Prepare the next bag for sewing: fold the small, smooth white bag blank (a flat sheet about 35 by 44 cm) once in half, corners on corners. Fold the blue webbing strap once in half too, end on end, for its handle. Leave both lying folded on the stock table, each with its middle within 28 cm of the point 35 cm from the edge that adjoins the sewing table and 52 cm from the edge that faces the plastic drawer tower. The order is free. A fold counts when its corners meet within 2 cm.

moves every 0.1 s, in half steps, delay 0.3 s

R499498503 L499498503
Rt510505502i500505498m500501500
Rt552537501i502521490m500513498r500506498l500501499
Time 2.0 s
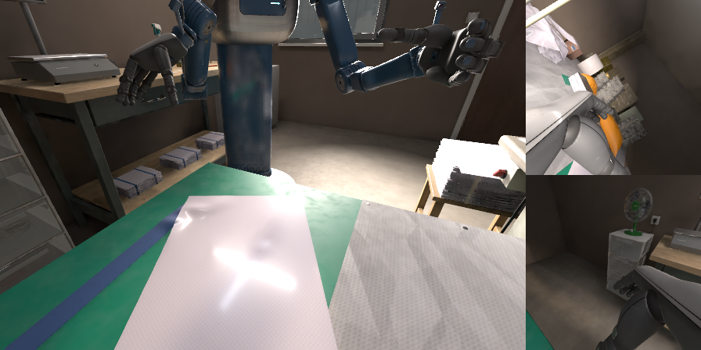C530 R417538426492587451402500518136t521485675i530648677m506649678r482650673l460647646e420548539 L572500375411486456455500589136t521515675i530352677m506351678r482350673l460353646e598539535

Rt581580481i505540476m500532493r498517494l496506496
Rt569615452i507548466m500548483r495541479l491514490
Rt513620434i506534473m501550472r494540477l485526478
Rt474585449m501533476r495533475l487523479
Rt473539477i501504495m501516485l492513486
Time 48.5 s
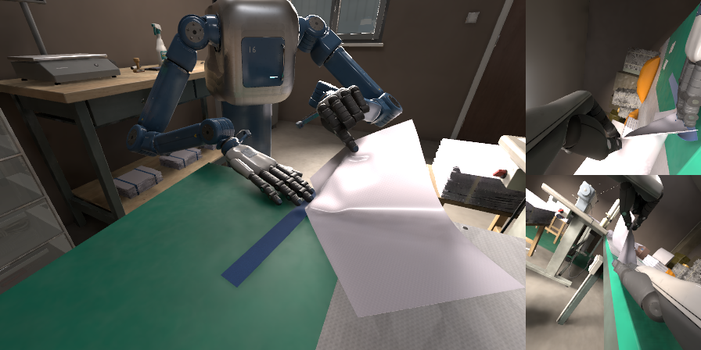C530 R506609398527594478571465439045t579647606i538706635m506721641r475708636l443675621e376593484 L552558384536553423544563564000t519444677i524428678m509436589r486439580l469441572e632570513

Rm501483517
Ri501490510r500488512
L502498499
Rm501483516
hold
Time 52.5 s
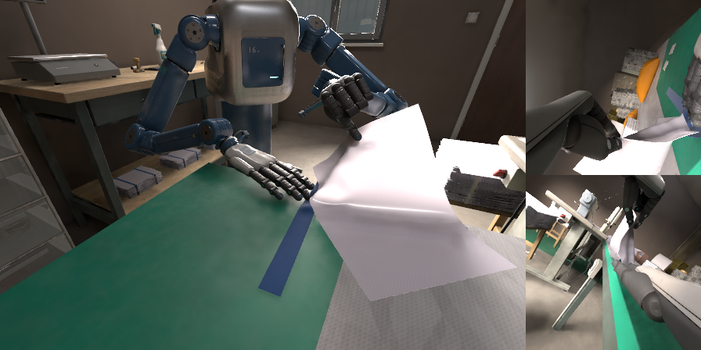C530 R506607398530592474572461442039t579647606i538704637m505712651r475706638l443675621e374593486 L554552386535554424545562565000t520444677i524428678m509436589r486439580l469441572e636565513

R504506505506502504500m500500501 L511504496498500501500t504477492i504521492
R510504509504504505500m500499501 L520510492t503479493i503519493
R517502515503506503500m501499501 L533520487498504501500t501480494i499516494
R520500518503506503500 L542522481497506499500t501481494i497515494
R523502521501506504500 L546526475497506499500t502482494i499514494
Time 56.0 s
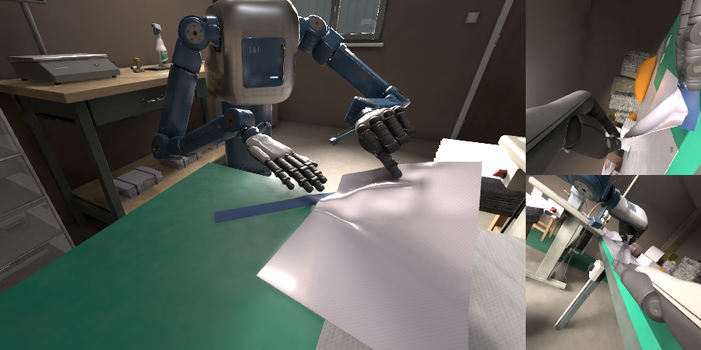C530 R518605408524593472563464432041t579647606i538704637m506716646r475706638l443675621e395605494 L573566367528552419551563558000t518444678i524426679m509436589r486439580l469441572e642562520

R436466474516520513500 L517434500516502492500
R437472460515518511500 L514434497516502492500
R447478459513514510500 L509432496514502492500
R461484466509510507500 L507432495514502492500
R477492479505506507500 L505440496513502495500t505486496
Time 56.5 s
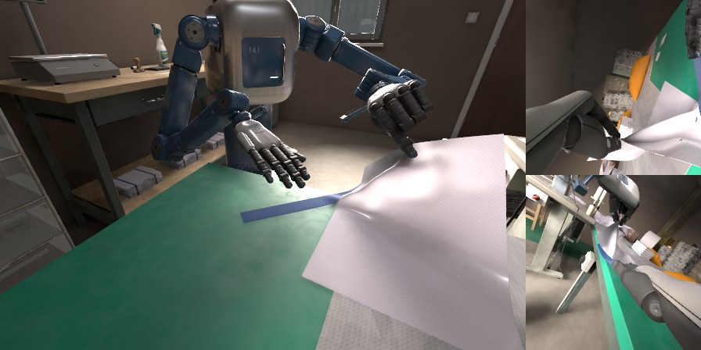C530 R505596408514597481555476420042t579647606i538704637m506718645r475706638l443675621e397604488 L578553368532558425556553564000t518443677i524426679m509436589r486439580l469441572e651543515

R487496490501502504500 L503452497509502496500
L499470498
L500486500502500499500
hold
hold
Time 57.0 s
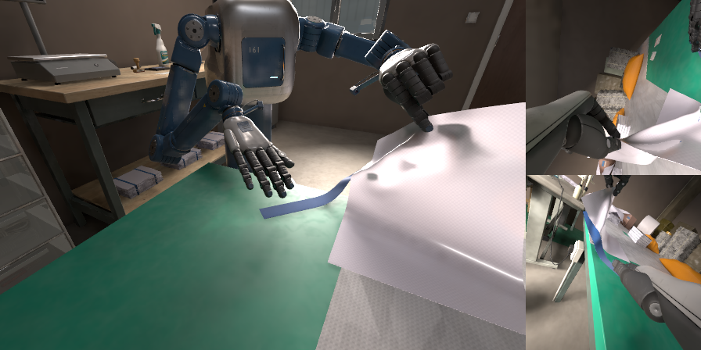C530 R496593401508599487550485415042t579647606i538704637m506718645r475706638l443675621e397601481 L581539367534564431560542569000t518443677i524426679m509436589r486439580l469441572e654527509

hold
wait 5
R514504509500512500500
R531512518497524499500
R544516524497532499500
R545518521498532501500
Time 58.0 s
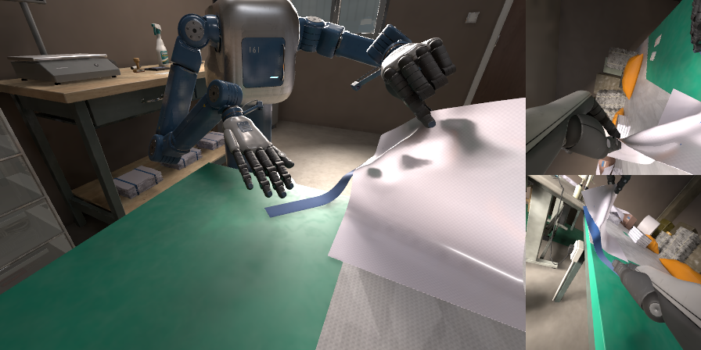C530 R496593401507599487550485415042t579647606i538704637m506718645r475706638l443675621e397601481 L581538367534565432560541569000t518443677i524426679m509436589r486439580l469441572e654525508

R541520516499528503500
R530524512499520503500
R516526507500512500500
R503526503500502500500
R499516503500494500500 L496496501
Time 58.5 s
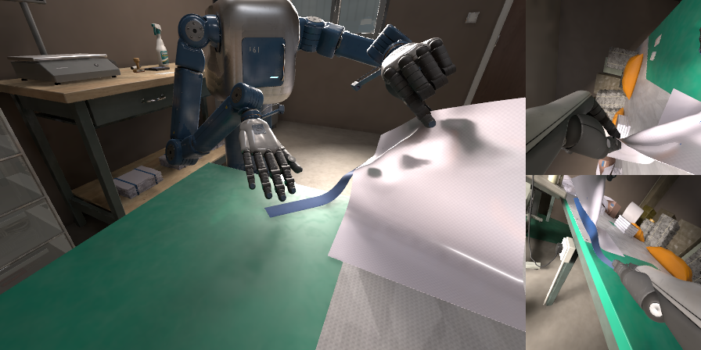C530 R505597405505599485527484405042t579647606i538704637m506718645r475706638l443675621e414608487 L581538367534565432560541569000t518443677i524426679m509436589r486439580l469441572e654525508

R499508503500488500500
R500502504502478499500m501497504
R498502505502470499500m501496504e450484477
R499500503502464499500m501495505
R500500500504464499500m501495505
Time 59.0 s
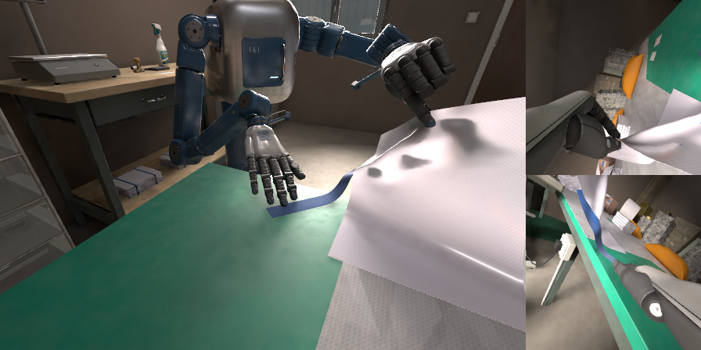C530 R507602405504599484526483405044t579647606i538704637m505720642r475706638l443675621e414608490 L581537367534565432560541569000t518443677i524426679m509436589r486439580l469441572e654525508

R502500499504464500500m502495506
R503502497504466500500
R507502495504466499500m502495506
R509502494506464498500
R508502493504464500500m501494507
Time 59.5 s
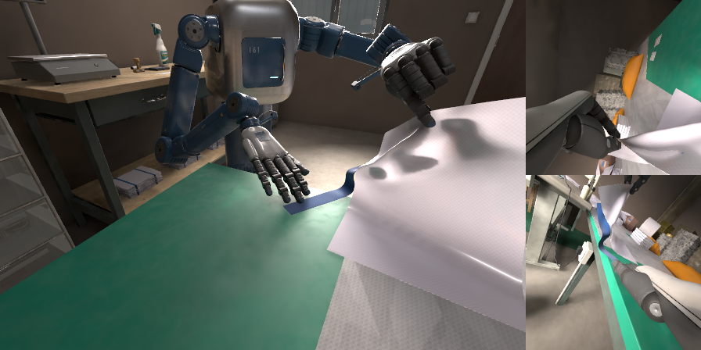C530 R508602406508599485552483416043t579647606i538704637m506719642r475706638l443675621e401604484 L581537367534565432560541569000t518443677i524426679m509436589r486439580l469441572e654525508

R509502490504464500500m501494507
R515504490504466500500
R515504490505466502500m501493508
R512502493505474502500
R507502495505484502500
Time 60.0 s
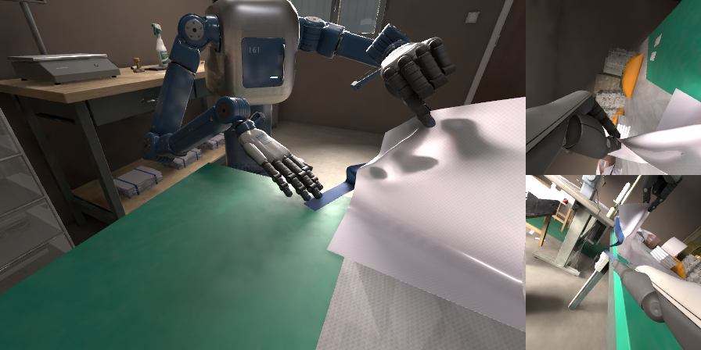C530 R511602404512598488575483436043t579647606i538704637m506719643r475706638l443675621e392597475 L581537367534565432560541569000t518443677i524426679m509436589r486439580l469441572e654525508

R504504499505492502500m501493508
Rm501493508
hold
hold
hold
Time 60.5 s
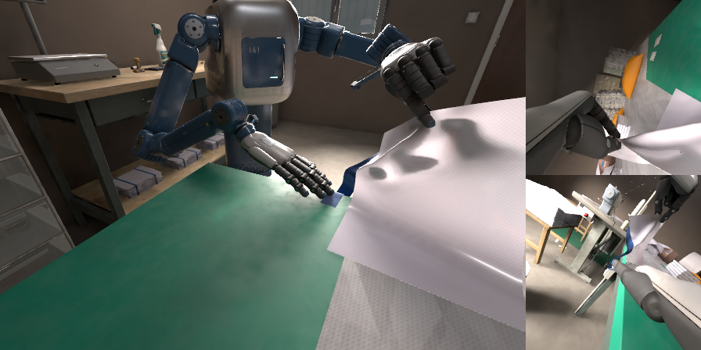C530 R514602402515598490586482452043t579647606i538704637m506718644r475706638l443675621e390593468 L581538367534565432560541569000t518443677i524426679m509436589r486439580l469441572e654525508

Rm501493508
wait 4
Rm500493507
hold
R499504503504498505500 L497496499
R501504502504494505500 L494488490
R506504498504490505500m501493507 L489482483e490488476
R511504489504488505500 L489480483
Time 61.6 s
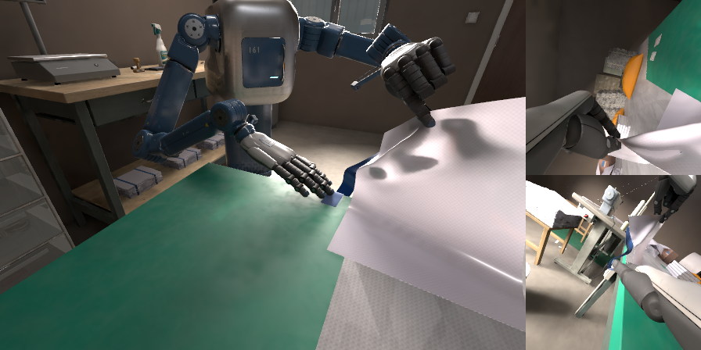C530 R514602402516598490586482452042t579647606i538704637m506718645r475706638l443675621e390593468 L581537367534565432560541569000t518443677i524426679m509436589r486439580l469441572e654525508

R514506482504486505500 L490484487
R519504473504482505500
R519506467505480507500
R513504463505482507500
R505504464504486505500m500494507
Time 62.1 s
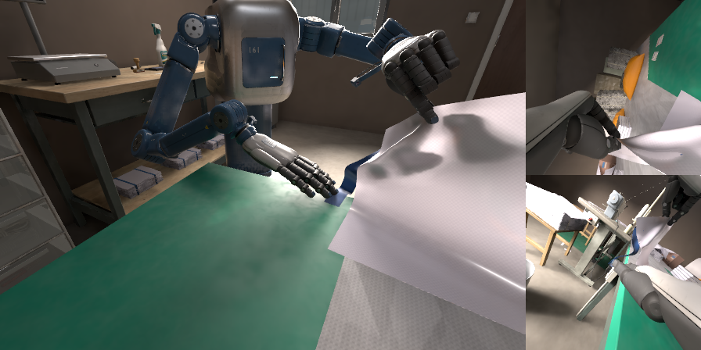C530 R517602399517598492589481459042t579647606i538704637m506717645r475706638l443675621e391591465 L579534363535565432560541569000t518443677i524426679m509436589r486439580l469441572e653523504

R492506464
R481506462502498506500
R470504456
R464504447m498493508
R460504443
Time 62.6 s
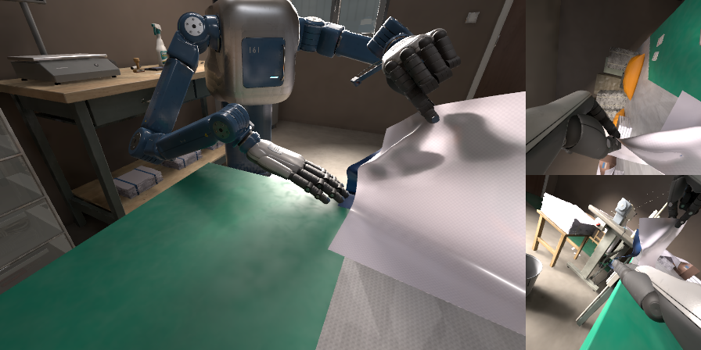C530 R519602390518598494594482472042t579647606i538704637m508718644r475706638l443675621e394587456 L579534363534565432560541569000t518443677i524426679m509436589r486439580l469441572e653523503

R461504444
R465504449m498492508
R471504453
R481504462m497492508
R487504473
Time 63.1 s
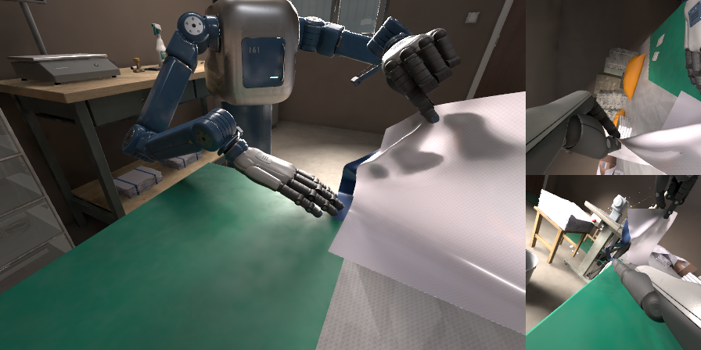C530 R511602378518598494594481472043t579647606i538704637m507719644r475706638l443675621e391583452 L579534363534565432560541569000t518443677i524426679m509436589r486439580l469441572e653523503

R495504487
Rm498493508
hold
hold
Rm499493508
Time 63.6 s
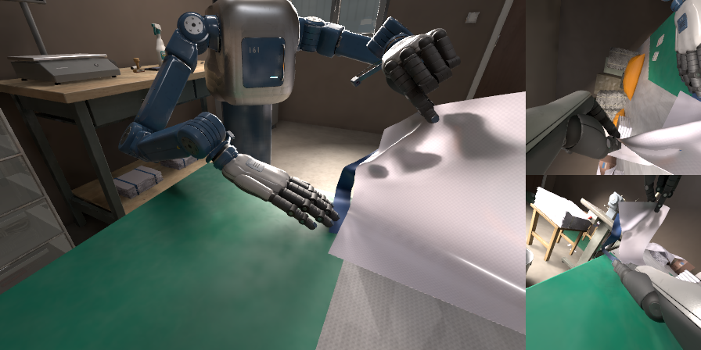C530 R507602369518598494594481472042t579647606i538704637m506717645r475706638l443675621e391581449 L579534363534565432560541569000t518443677i524426679m509436589r486439580l469441572e653523503

R498504501
Rm500493508e516500492 L501498502
hold
L501498502
hold
Rm500493507
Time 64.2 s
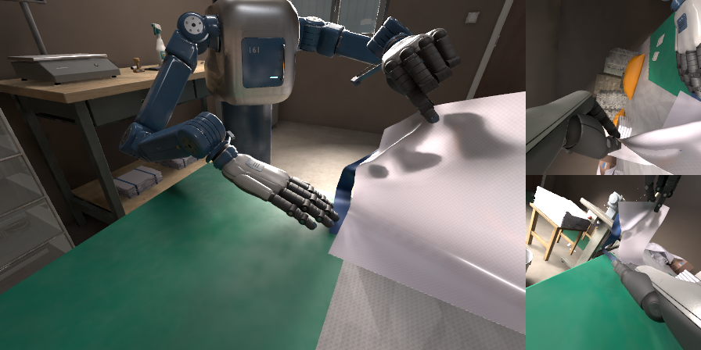C530 R507602369518598494594481472042t579647606i538704637m505718645r475706638l443675621e391581449 L579534363534565432560541569000t518443677i524426679m509436589r486439580l469441572e653523503

hold
R494506490503494507500
R486504471503488507500
R481504458503482507500m500494507
R482506453505482507500
R484506459504484505500
R489504468502488506500m498492508 L501498502
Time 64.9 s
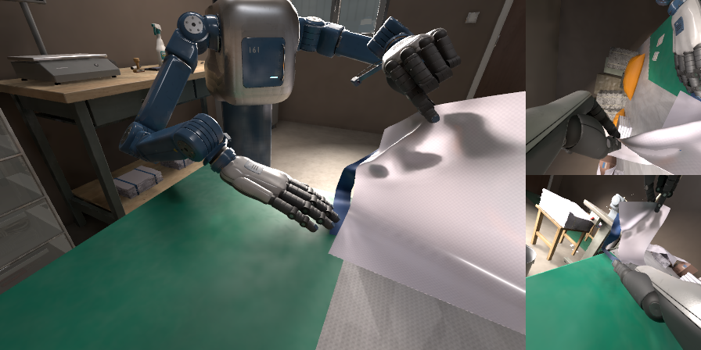C530 R506602365518598495596481477042t579647606i538704637m507718645r475706638l443675621e392580448 L579534363534565432560541569000t518443677i524426679m509436589r486439580l469441572e653523504

R493502483
R498502494m498492509
R498504501503500507500m498493508
hold
hold
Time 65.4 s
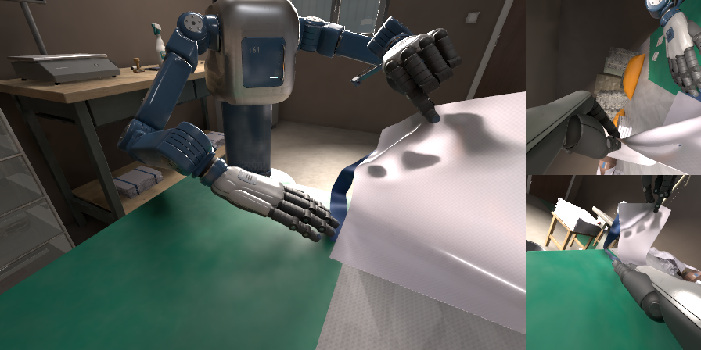C530 R503602357519598497598481488042t579647606i538704637m507718645r475706638l443675621e396575441 L579534363534565432560541569000t518443677i524426679m509436589r486439580l469441572e653523504

hold
R497506493
R496506484
R496504484
R496504489
R496496495m499492508
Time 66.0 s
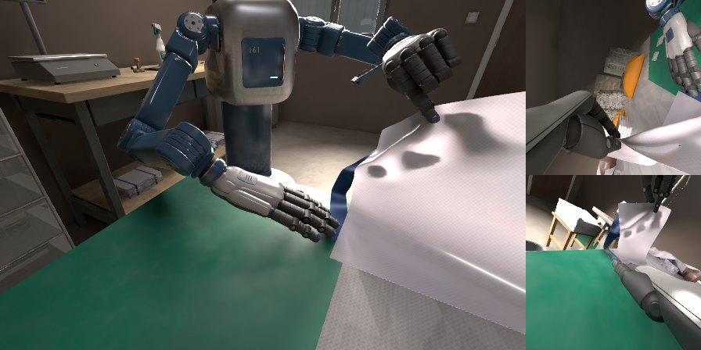C530 R503602356519598497598481489042t579647606i538704637m506718645r475706638l443675621e396575440 L579534363534565432560541569000t518443677i524426679m509436589r486439580l469441572e653523504

R497486499
R499480503
R501478504502504506500
R516484507514506499500m500498502
R530490510525506492500m500502499
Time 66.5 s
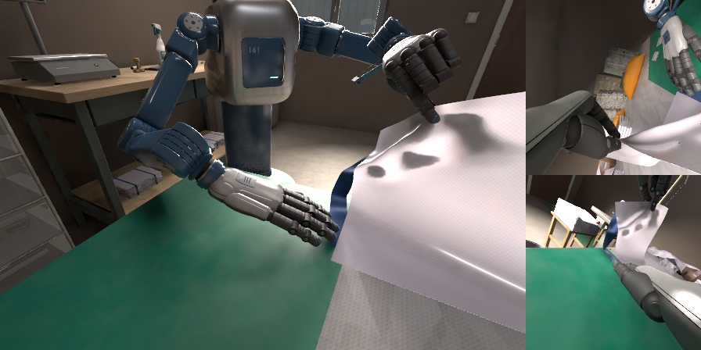C530 R503600354518598498598482488041t579647606i538704637m506715648r475706638l443675621e397574439 L579534363534565432560541569000t518443677i524426679m509436589r486439580l469441572e653523504

R534500510520506492500m501506494
R530504510507508497500m501506494
R518510508500506500500
R506514504
R498518501
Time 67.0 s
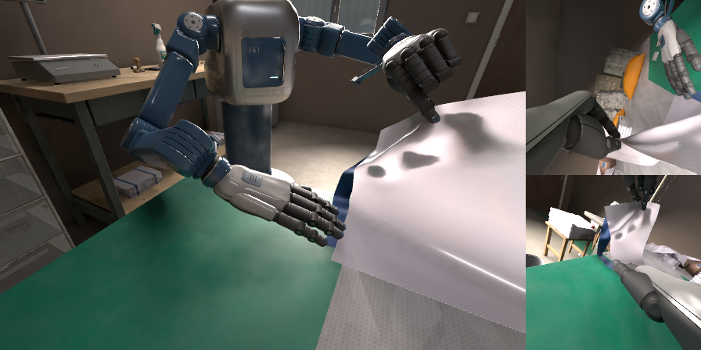C530 R508598356521597509597481482040t579647606i538704637m505714649r475706638l443675621e402573436 L579534363534565432560541569000t518443677i524426679m509436589r486439580l469441572e653523504

R499518503
R500510515500504500500 L499500498503502501500
R497506531501510502500 L499504496507508502500
R497504553501516502500m500497502 L499506492512512502500
R496502571501520502500m500497503r499498503 L499506492516516502500
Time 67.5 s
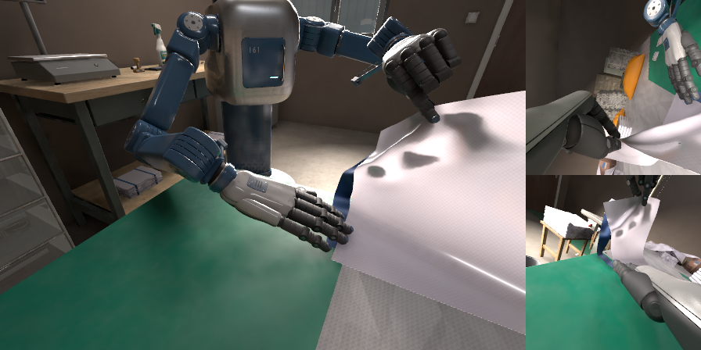C530 R510602356522597509596481479043t579647606i538704637m506719643r475707637l443675621e403575438 L579534363534565432560541569000t518443677i524426679m509436589r486439580l469441572e653523504

R499502580501524504500m500497503r499497503 L500506489518518502500
R499502580501524504500m500497504 L499508487519520503500
R502502581501524504500r500497503 L499508487517520504500t505486496
R502502581503524503500 L499508487517520504500
R504502580503524503500m500497503r500498503 L499510487519520503500
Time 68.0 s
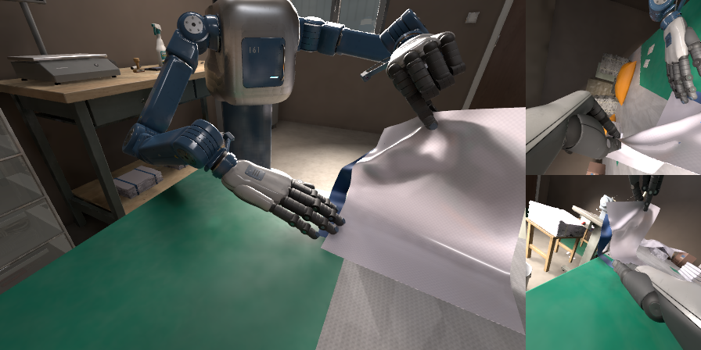C530 R510602369524597505591480465043t579647606i538704637m506719643r475707637l443675621e393581449 L578537361527572436567534566000t518443677i524426679m509436589r486439580l469441572e654516503

R505502578503522503500m500497503e499532552 L499508486519520503500
R506502564503518503500m500497503 L497506488515516505500
R503502546503512503500 L498504494510510503500e492484484
R501502525 L499502498505506502500
Rr501498502
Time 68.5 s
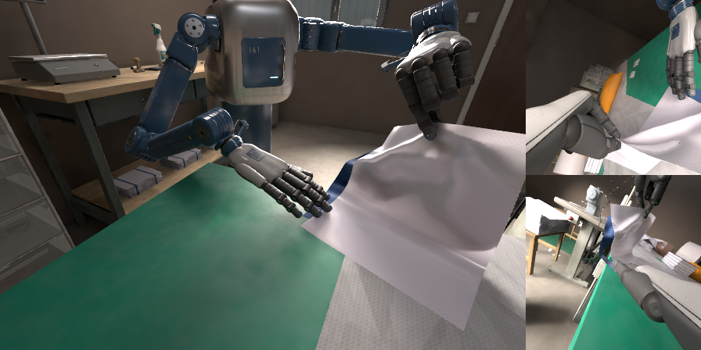C530 R510602388524597499581479445042t579647606i538704637m506718644r474706638l443675621e387589464 L578540357515582445577526559000t517443677i524426679m509436589r486439580l469441572e653507499

hold
R499502503503500503500m500498503
R499502503
hold
hold
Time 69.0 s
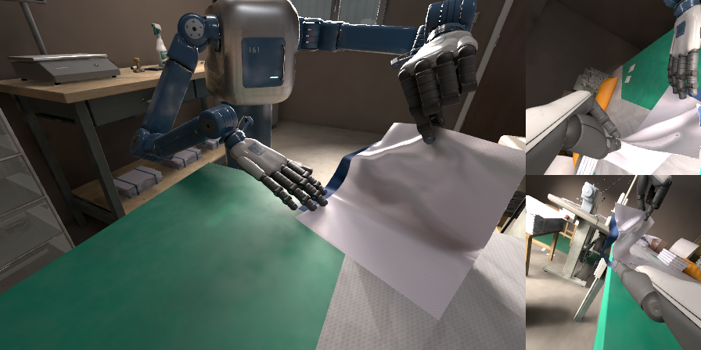C530 R511602394524597498578479441042t579647606i538704637m506718645r475706638l443675621e387592469 L577541356510585448579524556000t517443677i524427679m509436589r486439580l469441572e652505497

hold
hold
Rr500498502
hold
hold
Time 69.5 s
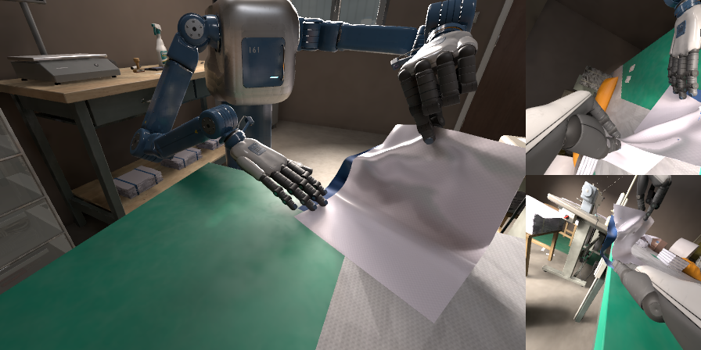C530 R511602394524597497577479440042t579647606i538704637m506718645r475706638l443675621e387592469 L577541356510585448579525556000t517443677i524427679m509436589r486439580l469441572e652505497

hold
hold
hold
hold
Rr499499502
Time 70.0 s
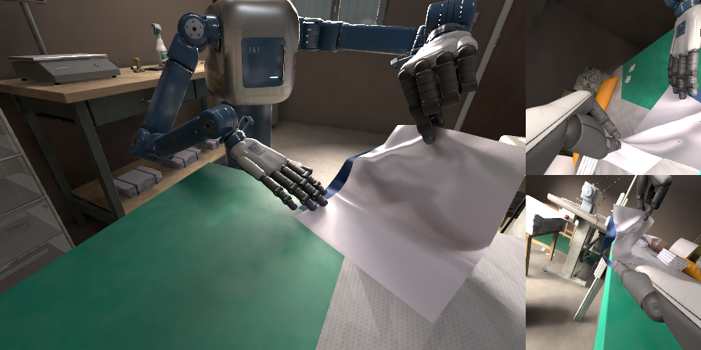C530 R511602394524597497577479440042t579647606i538704637m506718645r475705638l443675621e387592469 L577541356510585448579525556000t517443677i524427679m509436589r486439580l469441572e652505497

Rm499497503
R498504501 L496498500503500497500
R499506503 L487498494505500491500
R499508503 L473500485511498485500
Rr500498502 L457504474516498476500
R498506501 L448508467521498470500
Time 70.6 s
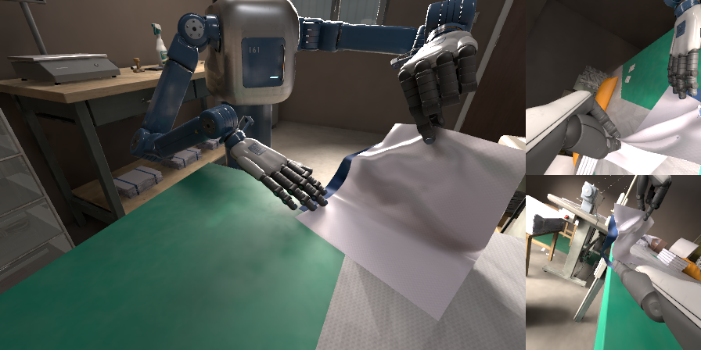C530 R511602394524597497577479440042t579647606i538704637m506718645r475706639l443675621e387592469 L578542356511585449579524556000t517443677i524427679m509436589r486439580l469441572e652504497

Rr500497502 L442512463522500468500
Rr500497502 L440520461522498468500
L434530459522498468500
Rm500496504 L432542458520498469500e380476403
Rr500498503 L431552456520500469500e373486412
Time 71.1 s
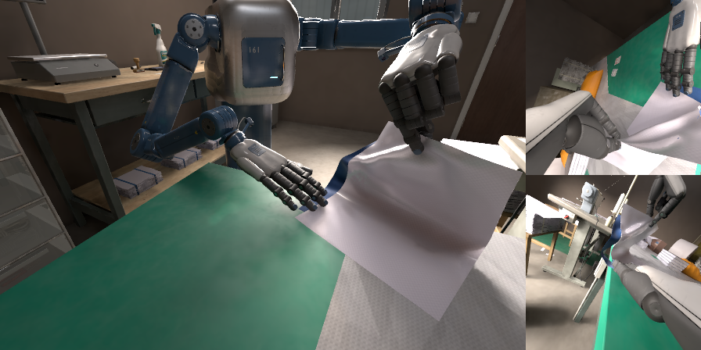C530 R511602394525597497577478441042t579647606i538704637m506718644r475706638l443675621e387592470 L569544350528588462581499558000t517443677i524426679m509436589r486439580l469441572e638497479

Rm500496505 L436560458517500472500e372502421
L442570463515500477500e377520433
L451578468513500480500e385526449
L457584474512500480500
Rm499495505 L463588478512502480500
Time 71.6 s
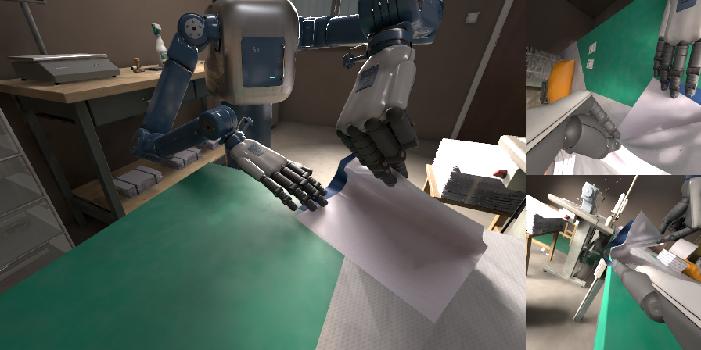C530 R511603394525597497578478441043t579647606i538704637m506718644r475706638l443675621e387592470 L554556339552583479576467556000t517443677i524426679m509436589r486439580l469441572e609492456

Rr499497503 L471590481512502480500e388562471
L480580488510502481500e400566481
L490558495506500487500
Rr499498503 L496530501502500493500
Rm499496505
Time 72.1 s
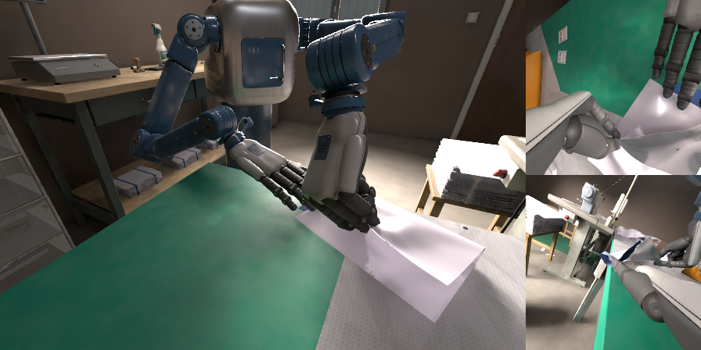C530 R511602394525597497577478441042t579647606i538704637m507718644r475706638l443675621e387593469 L544576332566575489568447550000t517443677i524426679m509436589r486439580l469441572e580501445

L501500504499502498500
hold
hold
L501498502
hold
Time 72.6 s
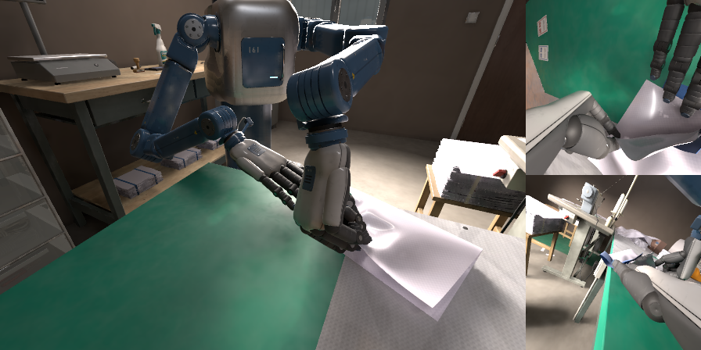C530 R511602394525597497577478441042t579647606i538704637m506718645r475706638l443675621e387592470 L543584332571570492565441548000t517443677i524426679m509436589r486439580l469441572e571507444

hold
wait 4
R501494504m499496505
R500484504
R498478505m499496504
R494478507r500500499
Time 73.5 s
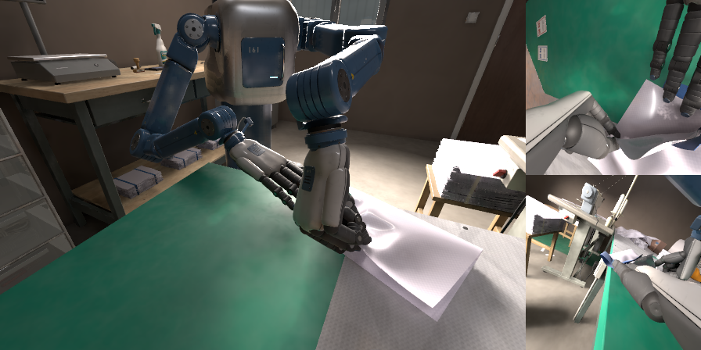C530 R511602394525597497577478441042t579647606i538704637m506718645r475706639l443675621e387592470 L543584332571570492565440548000t517443677i524426679m509436589r486439580l469441572e571507444

R482482516m500501498r500502498
R468486528m501504496
R454490542m501504496
R447490547r501500500
R451490545
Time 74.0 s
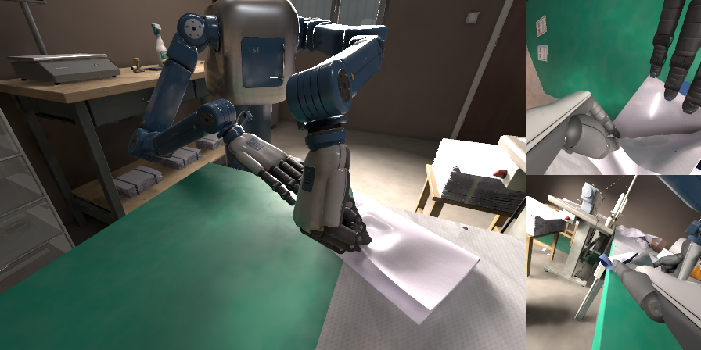C530 R509598395524597499578480440040t579647606i538704637m505714649r474704640l443675621e386591468 L543584332571570492565440548000t517443677i524426679m509436589r486439580l469441572e571507444

R462492534
R478496521
hold
hold
hold
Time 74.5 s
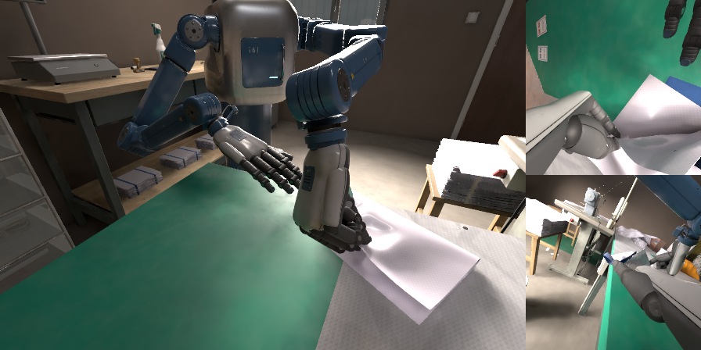C530 R497596405524597498578480440042t579647606i538704637m506718645r475706639l443675621e373588476 L543584332571570492565440548000t517443677i524426679m509436589r486439580l469441572e571507444

R521490515502502499500 L499486503
R545482532503506497500 L495476504
R571474545504510494500e573542499 L489476504
R588472549505512491500e591550503 L484486504
R597474545505512491500e603548500 L484500502
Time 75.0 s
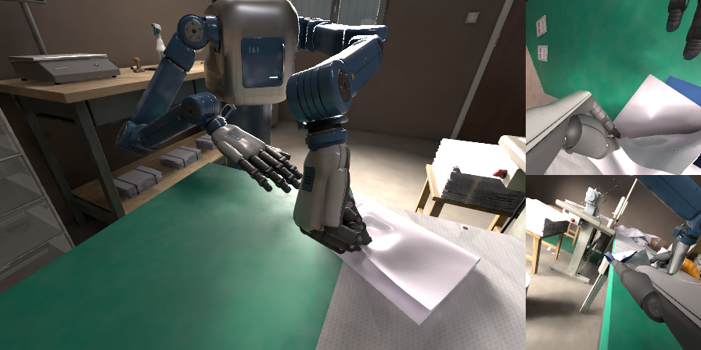C530 R496596406523597499578481440042t579647606i538704637m506718645r475706639l443675621e373588477 L543584332571570492565440548000t517443677i524426679m509436589r486439580l469441572e571507444

R602478540505510491500e606542497 L490510502
R605482525505510491500 L497516503
R606486512505510491500 L501514504
R602490492503508492500
R595494473503508492500
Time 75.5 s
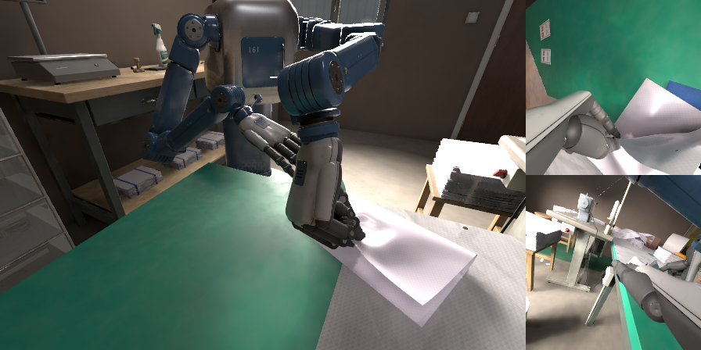C530 R519590418530595501569479431042t579647606i538704637m506718645r475706639l443675621e395599477 L539582332571570492565440548000t517443677i524426679m509436589r486439580l469441572e569506443

R580496451502506493500
R563496436502506493500 L501498502
R539498435
R518500443
R490498452
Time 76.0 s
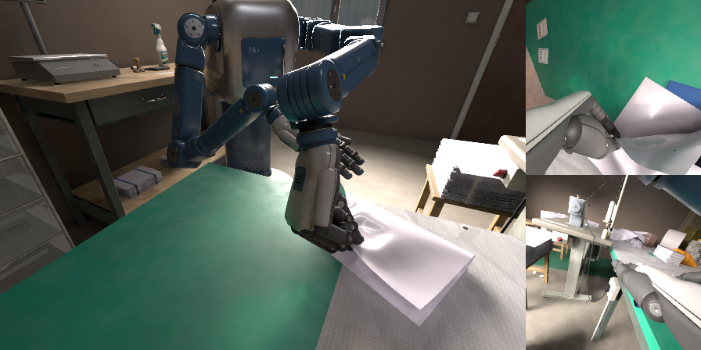C530 R545588414536593504563479425042t579647606i538704637m506718645r475706639l443675621e421603472 L539584332571570492565440548000t517443677i524426679m509436589r486439580l469441572e568507443

R469496459 L500496504
R453496463
R448498467
R447502480500502500500
R448510493
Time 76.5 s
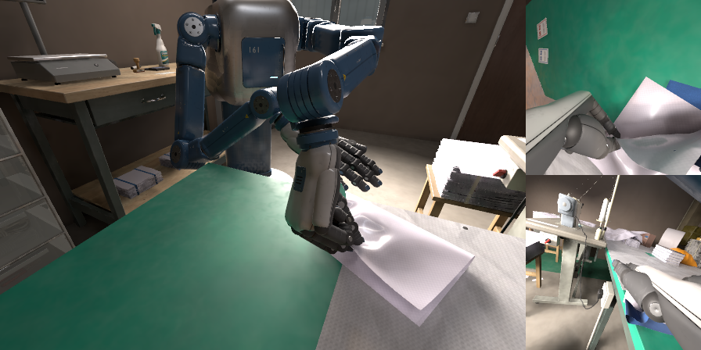C530 R548588400537593504562478424042t579647606i538704637m506718645r475706639l443675621e425600465 L539585332571570492565441548000t517443677i524426679m509436589r486439580l469441572e568507443

R451518502
R458526504
R467530502
R475532503
R484530502
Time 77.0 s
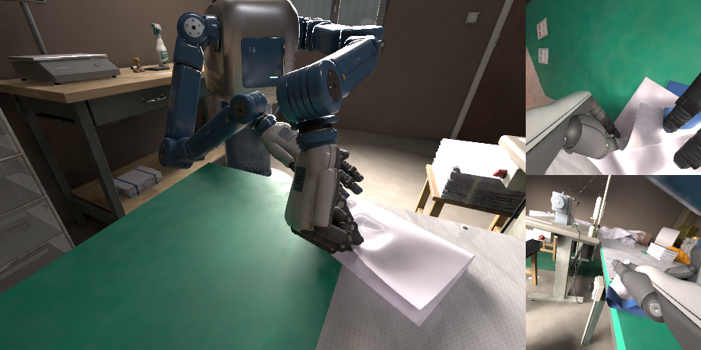C530 R535590395538592503561478424042t579647606i538704637m506718645r475706639l443675621e413599467 L539584332571570492565440548000t517443677i524426679m509436589r486439580l469441572e568507443

R488526503
R494522502r499499500
R498520501
R501516502
Rr498497504
